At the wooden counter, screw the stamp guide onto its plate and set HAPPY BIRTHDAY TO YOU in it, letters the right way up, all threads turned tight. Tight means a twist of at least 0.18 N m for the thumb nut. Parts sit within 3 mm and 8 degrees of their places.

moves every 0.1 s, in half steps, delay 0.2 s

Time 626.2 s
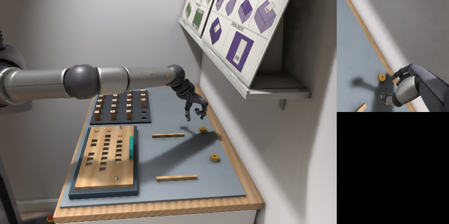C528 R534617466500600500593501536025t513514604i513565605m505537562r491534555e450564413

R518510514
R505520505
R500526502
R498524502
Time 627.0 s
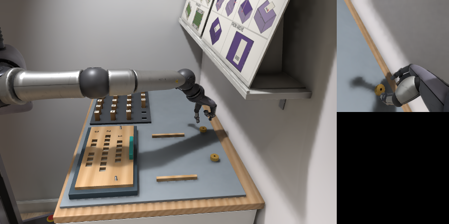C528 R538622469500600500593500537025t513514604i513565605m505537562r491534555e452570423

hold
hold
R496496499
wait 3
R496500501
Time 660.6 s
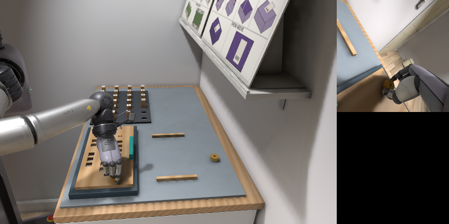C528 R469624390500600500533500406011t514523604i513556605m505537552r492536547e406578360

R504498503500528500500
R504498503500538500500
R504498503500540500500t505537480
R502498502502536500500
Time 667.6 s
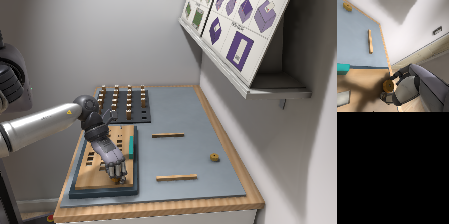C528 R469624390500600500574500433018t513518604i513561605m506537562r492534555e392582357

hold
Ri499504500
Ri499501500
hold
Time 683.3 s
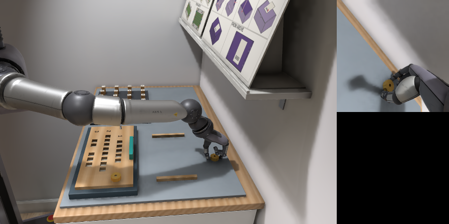C528 R542631425499600500599500512015t513520605i513559605m506536562r492534556e448578401

R498496502t500506499i500495499r500500499
R498484502t500510497i501490497m500500497r500500497
R498466502t501512497i502488497
R498440502
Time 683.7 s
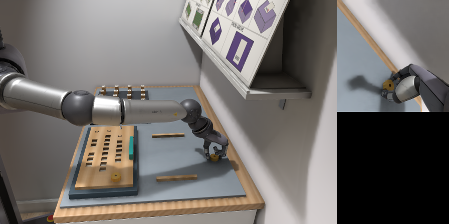C528 R542631425499600500599501512013t512522605i512558605m506536561r492534554e447578401

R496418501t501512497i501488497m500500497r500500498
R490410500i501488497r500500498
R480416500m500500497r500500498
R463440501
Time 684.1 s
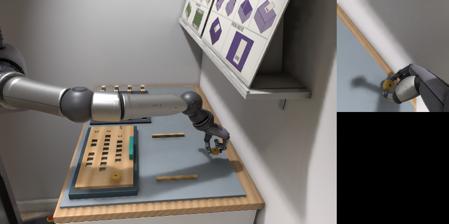C528 R542619425500600500599500512012t512522605i512557605m506537557r492534552e447573400

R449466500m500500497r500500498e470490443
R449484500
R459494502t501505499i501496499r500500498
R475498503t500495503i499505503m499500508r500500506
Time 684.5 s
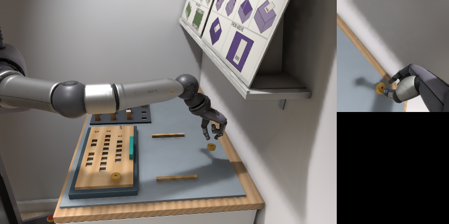C528 R536612425500600500599500512000t513531602i514547603m506537555r492534550e443570392

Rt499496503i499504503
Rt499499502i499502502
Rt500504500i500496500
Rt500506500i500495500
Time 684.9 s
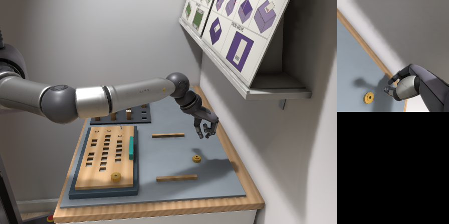C528 R532612425500600500599500512001t513529605i513550605m505536562r492534555e441570389

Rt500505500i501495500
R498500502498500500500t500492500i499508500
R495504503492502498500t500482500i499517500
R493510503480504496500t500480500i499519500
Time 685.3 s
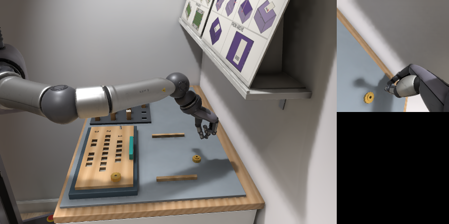C528 R532612425500600500599500512000t513533605i514546606m505537562r492534555e441570389

R491520504466506496500
R489528506456506496500
R487536506448508496500
R487538506444510495500
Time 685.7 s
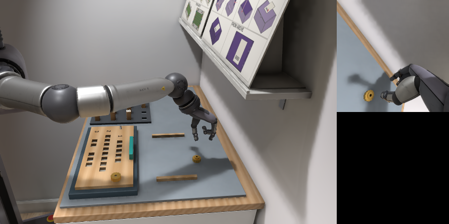C528 R531615425501599484600500509024t513514605i513565606m505537562r492534555e442569391

R487538506444510495500
R487538506443510497500e526514554
R487540506445510498500e525518558
R489536504449508498500
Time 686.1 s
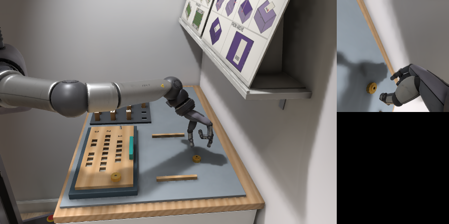C528 R529621424502590456600500504025t513513605i513565606m505537562r492534555e446569398

R491528502462506499500
R493516503474504499500
hold
hold
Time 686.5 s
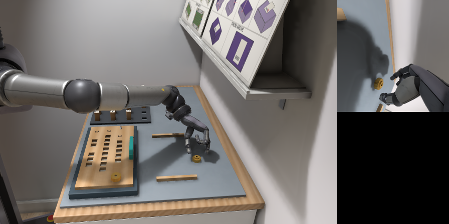C528 R528627424500574432600500499025t513513605i513565606m505537562r492534555e449572407

hold
R496506499
R496514499
R498520500
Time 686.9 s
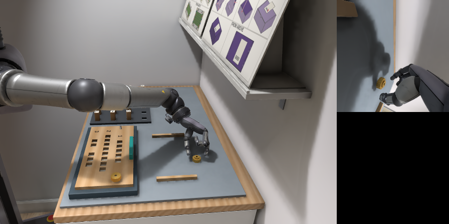C528 R528627424499572431600500499025t513513605i513565606m505537562r492534555e450572408

R498520500
R498516502
R498512502
R498506502
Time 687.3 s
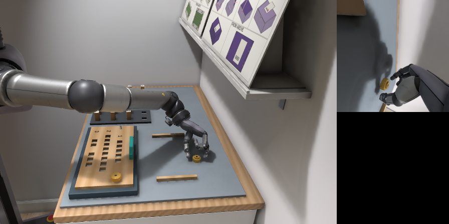C528 R527631424499572431600500499025t513513605i513565606m505537562r492534555e450573408

hold
hold
R498498500498500502500t500505500i500495500
Rt500506500i500494500
Rt500506500i500494500
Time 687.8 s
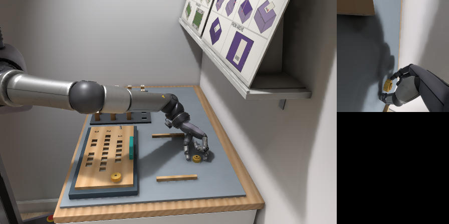C528 R527632424499572431600500499025t512513605i513565606m505537562r492534555e450574409

R498498502t500505500i500493500
Rt500505500i500493500
Rt500505499i500492499
Rt500501499i500496499
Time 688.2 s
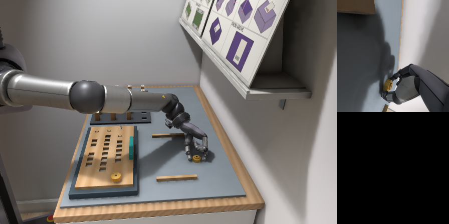C528 R528632424499571430600500499015t513520605i513559606m505537562r492534555e450574409

Rt500506499i501491498
R498494502t501511498i502488497m501500497r500500497
R498490502502500498500t501508498i501492498
R497482504511500498500
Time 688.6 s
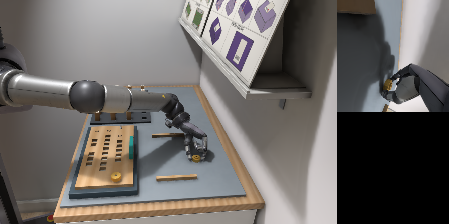C528 R528632424499571430600501499013t512521605i512556606m505536562r492534555e450574409

R497478506523500498500m500500497r500500498
R496478509536498501500r500500498
R495482513549498501500
R495486515557498501500m500500498r500501498e478500443
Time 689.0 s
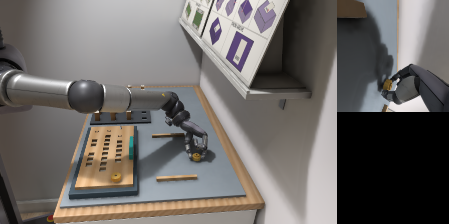C528 R527630425499577436600500499013t513521604i512556606m506537558r492534552e449572405

R495490513559498499500
R495492513559498499500
R495494513559496499500
R495496513561496502500
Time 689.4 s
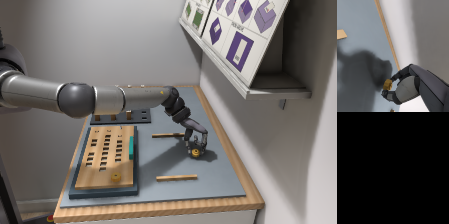C528 R527629428500593464600501500013t513521604i512556606m506537556r492535550e445572396

R495496513561496502500
R495498513561498502500m500501499r500501499
R495498513561498502500t500508499
R495500513561498502500
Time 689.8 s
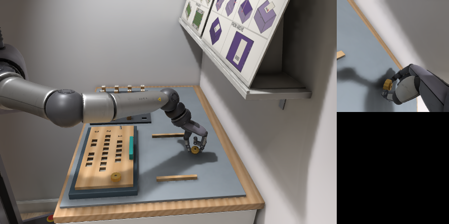C528 R527629431499600499600501503013t513521604i512556606m506537555r492535549e441574388

R497498514561498502500
R497500514561498502500
R497502514559496501500e485536483
R497506514558498503500
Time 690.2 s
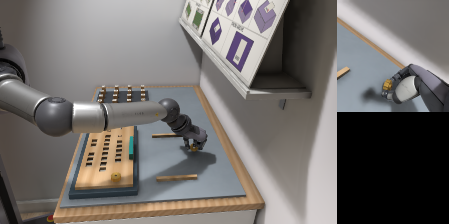C528 R526629435497592539600501505014t512521605i512556606m506538555r492536549e438577383

R497508514555498502500
R498506512544498502500
R498504510533498500500
hold
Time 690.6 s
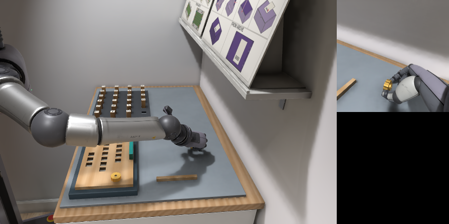C528 R526630438495575566600501506013t512521605i512556606m506538555r492536549e436584382

R497498504508500500500
hold
R498498502
hold
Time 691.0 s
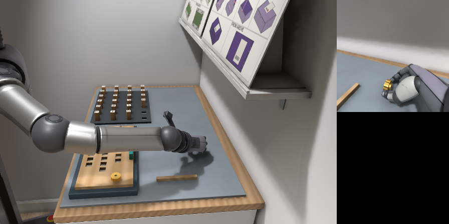C528 R526630439495570572600500507013t512521605i512556606m506538555r492536549e436585382

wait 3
R498500502502500500500
R498504502504500501500
R498506500
R498504500504500501500
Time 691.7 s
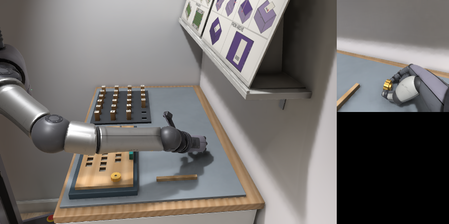C528 R526630439495569572600500507013t512521605i512556606m506538555r492536549e436586382

hold
R498500502
hold
hold
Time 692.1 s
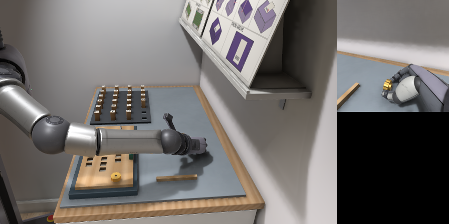C528 R526631439495568574600500507013t512521605i512556606m506538555r492536549e436587382

hold
hold
R498502502
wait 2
R498498502t500510498i502490498
Rm500500499r499500499
hold
